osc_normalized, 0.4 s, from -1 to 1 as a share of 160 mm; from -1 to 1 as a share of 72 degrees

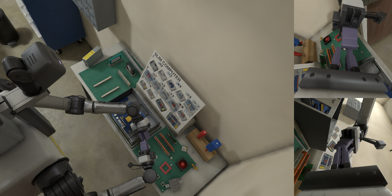R 419 -239 142, 50 87 0, -48 28 83, 1. L 448 -218 143, -20 -85 -48, -68 48 -56, 17. Base. Camera 192 -389 1254, 34 28 -90, 75 -66 8

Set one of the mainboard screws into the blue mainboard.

[0.000, 0.000, 0.000, 0.000, 0.000, 0.000, 1.00, -0.003, -0.002, -0.002, 0.000, 0.000, 0.000, 0.74, 0.000, 0.000, 0.000]
